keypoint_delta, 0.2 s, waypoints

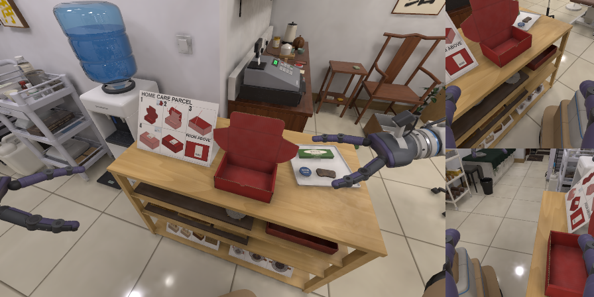R 241 292 282, -93 34 10, 12 4 99, 126, tips 0 -74 146, 0 74 147. L -308 320 204, 79 47 39, 44 -1 -90, 126, tips 0 75 146, 0 -74 147. Base. Camera 653, 0 68 73, 100 0 0

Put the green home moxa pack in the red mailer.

R501500499499500501499499501 L501499499499501501499501501 B470463552
